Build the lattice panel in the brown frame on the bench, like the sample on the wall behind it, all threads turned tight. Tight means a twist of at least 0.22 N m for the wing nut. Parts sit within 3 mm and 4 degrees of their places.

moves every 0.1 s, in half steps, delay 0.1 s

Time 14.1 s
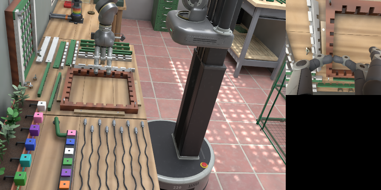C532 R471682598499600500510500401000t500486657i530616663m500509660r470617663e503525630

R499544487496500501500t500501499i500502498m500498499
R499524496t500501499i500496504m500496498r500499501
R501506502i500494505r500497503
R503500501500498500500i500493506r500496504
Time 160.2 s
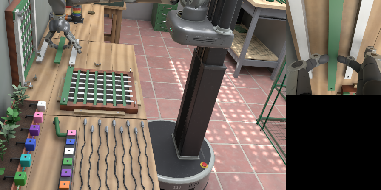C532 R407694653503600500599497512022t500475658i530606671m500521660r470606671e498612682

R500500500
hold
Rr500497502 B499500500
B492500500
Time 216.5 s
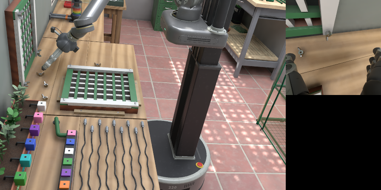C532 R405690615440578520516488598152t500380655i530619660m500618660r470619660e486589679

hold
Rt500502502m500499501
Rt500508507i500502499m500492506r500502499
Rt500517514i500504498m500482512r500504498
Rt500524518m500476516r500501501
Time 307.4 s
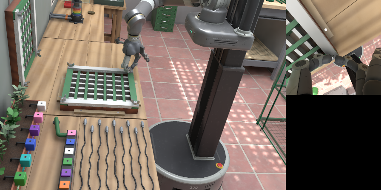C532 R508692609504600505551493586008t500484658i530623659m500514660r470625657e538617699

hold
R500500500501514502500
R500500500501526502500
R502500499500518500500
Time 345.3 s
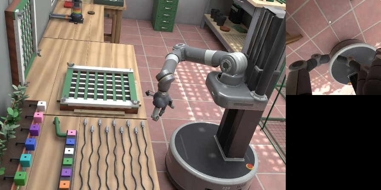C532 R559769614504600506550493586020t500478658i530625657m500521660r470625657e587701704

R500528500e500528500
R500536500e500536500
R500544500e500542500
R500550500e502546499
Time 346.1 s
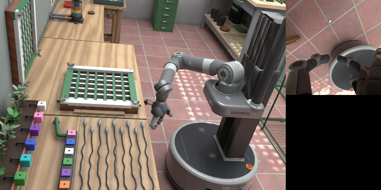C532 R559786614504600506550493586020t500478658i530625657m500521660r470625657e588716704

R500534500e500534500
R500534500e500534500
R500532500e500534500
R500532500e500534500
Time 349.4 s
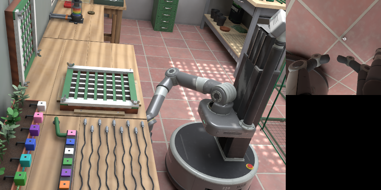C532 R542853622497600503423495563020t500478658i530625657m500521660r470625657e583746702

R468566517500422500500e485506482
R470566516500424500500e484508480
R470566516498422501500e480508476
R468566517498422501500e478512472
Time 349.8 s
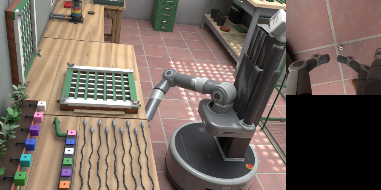C532 R535869626496600501400496507020t500478658i530625657m500521660r470625657e579747697

R468566517500424500500e480516471
R469564514500426500500e481520469
R471556513501430502500e484520470
R478542511501448502500
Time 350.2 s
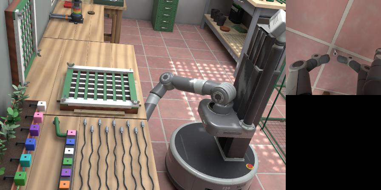C532 R528884629497600498413497450020t500478658i530625657m500521660r470625657e574750690

R486526508500468500500
R493512503500486500500
hold
hold
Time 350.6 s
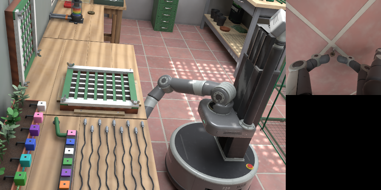C532 R524890631498600498431497428020t500478658i530625657m500521660r470625657e572753686

hold
Rt500492500m500507500
R497500499498502501500t500485502m500516502
R496500495499504503500t500482509m500520512
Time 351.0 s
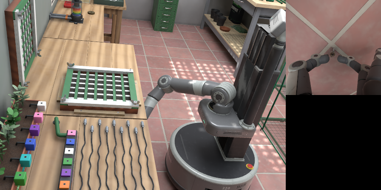C532 R524890631498600498430497428026t500475658i530625657m500524660r470625657e572753686

R495498493499506503500t500483513m500516512
R495498493498508501500
R494500496496508501500m500503503
R494500496497506503500t500496503
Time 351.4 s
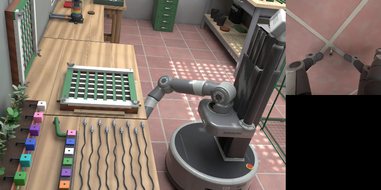C532 R523890629496600496427495432063t500456670i530625657m500543672r470625657e573753686

R494500496499506503500t500496501
R494500496499506503500t500500499
R494498496499506503500t500502498
R496498495499506503500
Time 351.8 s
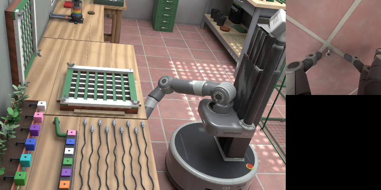C532 R521890628494600495424492436067t500453672i530625657m500543673r470625657e573754687

R496500495498506501500
R497508497
R499514498
R499518498
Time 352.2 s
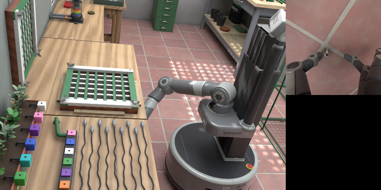C532 R521891628493600494422491438065t500455671i530625657m500543673r470625657e573755686

R497518499
R497512499
R495504498
R494500496e501508497
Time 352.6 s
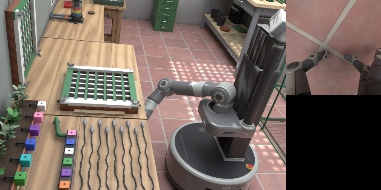C532 R520894627493600494422491438065t500455670i530625657m500543673r470625657e573758685

R493500494
R492500495
R492500495
R494500496
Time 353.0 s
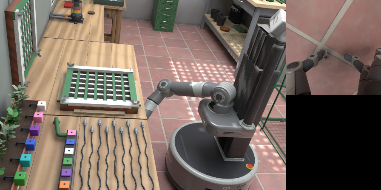C532 R518894626493600494422491438065t500455670i530625657m500543673r470625657e573759684

R494500496
hold
hold
hold
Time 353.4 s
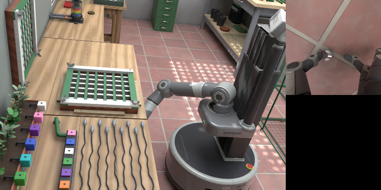C532 R517894625493600494422491438065t500455670i530625657m500543673r470625657e572759683

hold
R488502496
R477504492
R481504490
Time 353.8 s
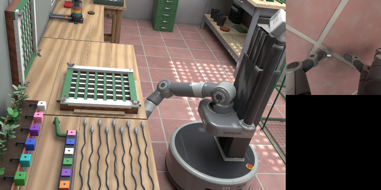C532 R516894625493600494422491438066t500454670i530625657m500543673r470625657e572759682

R489504494
R492504495
R492504495499500503500t500504500
R491502493t500505500
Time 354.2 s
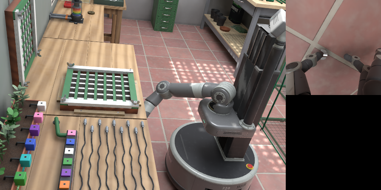C532 R514894624494600495422492438069t500451671i530625657m500543673r470625657e570760679

R488500492t500506500
R491496493t500506500
R491494493
R489492494t500501500
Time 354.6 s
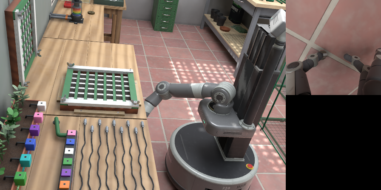C532 R512894622493600495422492438064t500456671i530625657m500543673r470625657e570760677

R489492494t500498500
R491492493
R490494491
R490494491
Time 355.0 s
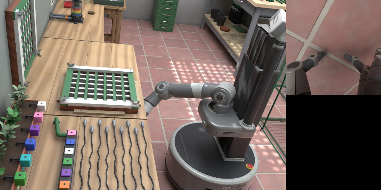C532 R509892620493600494422491438064t500456671i530625657m500543673r470625657e569759676

R491494493
R495488498e502498506
R498482501
R500478500
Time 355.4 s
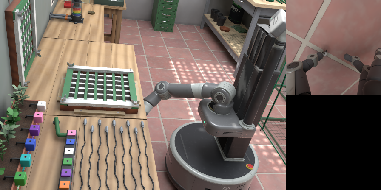C532 R508890619493600494422491438065t500455671i530625657m500543673r470625657e568759675

R500480500
R502488499
R500496500
hold
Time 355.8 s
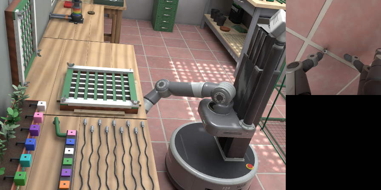C532 R508887619493600494422491438065t500455671i530625657m500543673r470625657e568756677

hold
R503502501500504500500t500502497m500496494
R506504504502508499500t500509491m500488487
R507506506501512497500t500512487m500488488
R507506508501514497500t500510490m500490493
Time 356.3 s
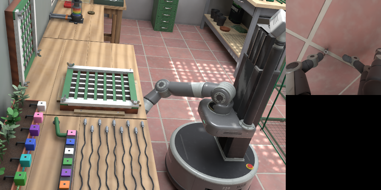C532 R508887620493600495419492442051t500460666i530625657m500535664r470625657e568756677

R510506509501516497500m500492498
R512506508501516497500t500502498
R510506509501516497500t500502500m500495499
R510506509501516497500t500504502m500495500
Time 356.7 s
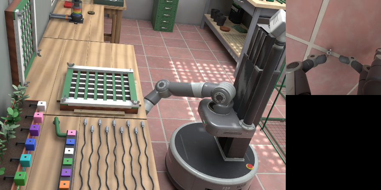C532 R511889622495600497412494452034t500468656i530625657m500525660r470625657e568757677

R510506509501514497500t500507501e503508503
R507506506501510497500t500505500m500497500e505508502
R503504503502508499500t500504500e503506501
R503502503502506499500t500503500
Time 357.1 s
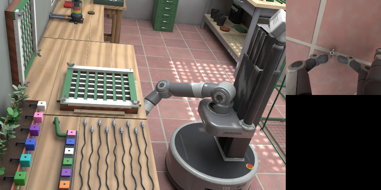C532 R512890624496600498408496461024t500474658i530625657m500521660r470625657e569758678

Rt500499499m500498499
Rt500503498i500497503m500492497r500497502
Rt500501499i500499500m500498499r500499500
Rt500505498i500497503m500493497r500498502
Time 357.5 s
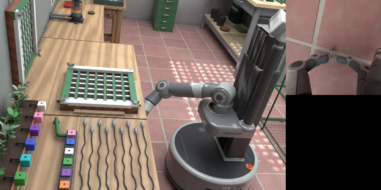C532 R513890624497600499407496462018t500476657i530624658m500517659r470623658e569758678

Rt500501501i500502498m500504502r500502498
R500506500
R500514500i500501499
R502524499i500503497r500505496
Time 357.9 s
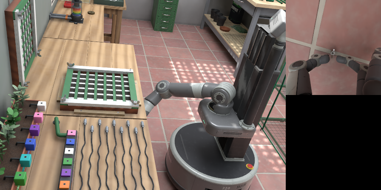C532 R513891624497600499407496462018t500477657i530623659m500519660r470621660e569759678

R500528500i500503497r500505496
R500524500
R500516500i500503497
R500508500e497500493
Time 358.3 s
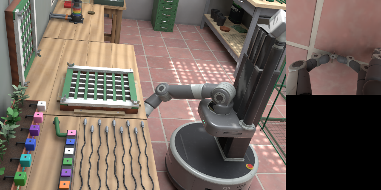C532 R513897624497600499407497462020t500477658i530622659m500520660r470624657e570762676

hold
R500500500
Rt500504500i500502498m500496500
Rt500505500m500495500
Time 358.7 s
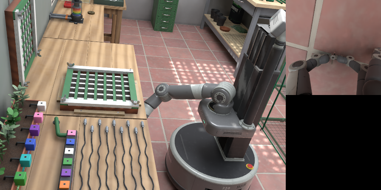C532 R513897624497600499407496462020t500477658i530622659m500520660r470625657e569762675

Rt500505500m500495500
Rt500504500i500503497m500495500
Rt500503500m500495500
Rt500499499i500503497m500498498r500499501
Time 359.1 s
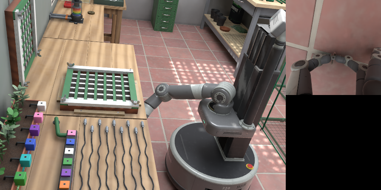C532 R513897624497600499407496462011t500482658i530621660m500515661r470625657e569762675

R500498500t500500498i500499500m500497497r500496503
R500492500t500502498i500498502m500495497r500494505
R500488500i500498502m500496499r500493506
R500490500i500499500r500492506
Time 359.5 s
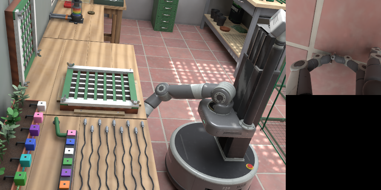C532 R513896624496600499407496462009t500481657i530617664m500513659r470620661e569762675

Ri500499501r500493505
hold
Ri500496503r500495503
R500498500i500499501r500495503
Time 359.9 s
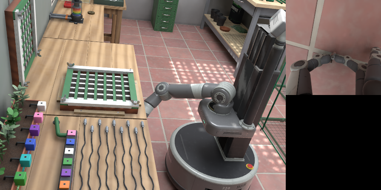C532 R513895624497600499407496462009t500481657i530616664m500513660r470612666e569761675

R500490500
R502480499
R512462498500496500500
R525446497500490500500
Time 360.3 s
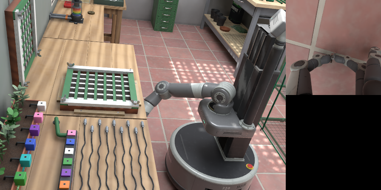C532 R513892624496600499408496462009t500481657i530615666m500513660r470608669e569759676

R539428496500484500500e502440538
R550416491499480498500e508432544
R554410490499480498500e509424539
R557408491499480498500e509420533
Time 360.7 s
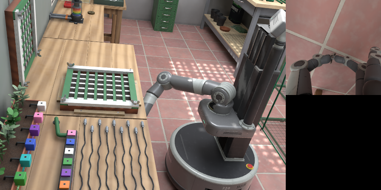C532 R523875622496600498413496450009t500481657i530615665m500513660r470608669e569746685

R558406490501478497500e512422530
R556408489501478497500
R556408489499478498500
R556406489499478498500
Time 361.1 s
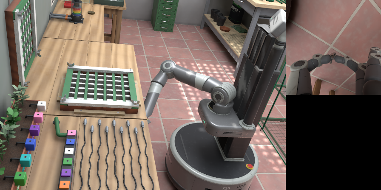C532 R535854620496600498423496437009t500481657i530615665m500513660r470608669e572728692

R554400490501478497500e520418514
R552394491501478497500e527418513
R543388490499478498500e534412510
R532384490499478498500e537414507
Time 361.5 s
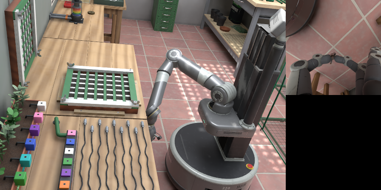C532 R547831618497600497435496425009t500481657i530615665m500513660r470608669e577709696

R525386492501480497500e538420505
R519390493501482497500e540426504
R516394492499482498500e544432502
R516392492499482498500e548434503
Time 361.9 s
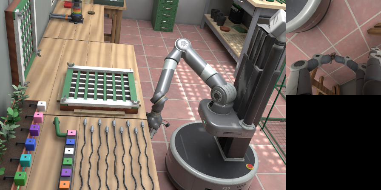C532 R553807616497600497447496416009t500481657i530615665m500513660r470608669e586690697

R516396492499482498500e548442503
R514406492499484498500e544452502
R509428495499488498500e532468500
R505454496e519482499
